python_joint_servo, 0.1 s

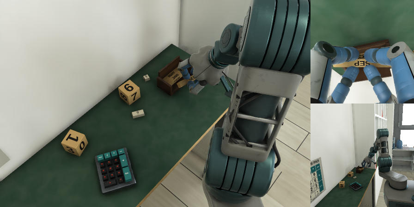R joints 43 24 5 136 -25 20 -79, 433 -367 71, 47 -9 -88, 82 43 39, 18, tips 0 -21 157, 18 0 156, 0 17 156, -21 0 156. Torso joints 489. Camera 145 165 765, 37 -45 -81, -79 -61 -3
arm.servo_j([0.752, 0.422, 0.094, 2.380, -0.431, 0.340, -1.379])
arm.gripper.move(0.018)
arm.move_thumb(0.000, -0.021, 0.157)
arm.move_index(0.018, 0.000, 0.156)
arm.move_middle(0.000, 0.017, 0.156)
arm.move_ring(-0.021, 0.000, 0.156)
torso.move(0.489)

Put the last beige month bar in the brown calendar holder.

arm.servo_j([0.767, 0.394, 0.154, 2.397, -0.430, 0.247, -1.531])
arm.gripper.move(0.004)
arm.move_thumb(0.000, -0.013, 0.154)
arm.move_index(0.012, -0.002, 0.152)
arm.move_middle(-0.002, 0.010, 0.152)
arm.move_ring(-0.009, -0.002, 0.150)
